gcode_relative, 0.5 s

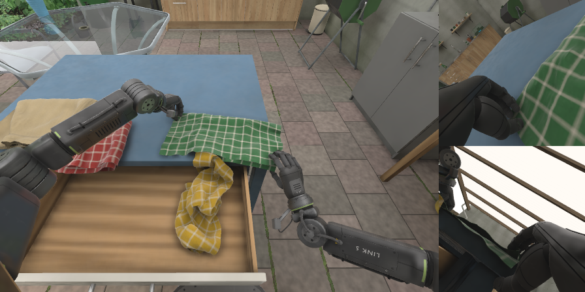R 462 -161 782, 88 29 -36, 34 12 93, 44, tips 13 11 104, 18 67 105, 3 68 106, -10 68 103, -23 68 92. L 654 149 804, 13 -5 -99, -92 37 -14, 9, tips 13 -30 104, 18 -52 105, 3 -51 105, -10 -46 102, -23 -48 91. Base. Head 0 50. Camera 130 -1 1263, 64 0 -77, 0 -100 0

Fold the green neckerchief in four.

T1 G91 G1 X-2.2 Y1.2 Z5.9 A0.9 B-2.5 C-1.5 S22.7
T1 M100 (thumb) 0.1 4.7 0.1
T1 M100 (index) 0.0 -4.8 -0.4
T1 M100 (middle) 0.0 -5.4 -0.7
T1 M100 (ring) 0.0 -5.9 -0.5
T1 M100 (little) -0.1 -5.0 0.1
T2 G91 G1 X0.0 Y0.0 Z0.0 A0.0 B0.0 C0.0 S11.2
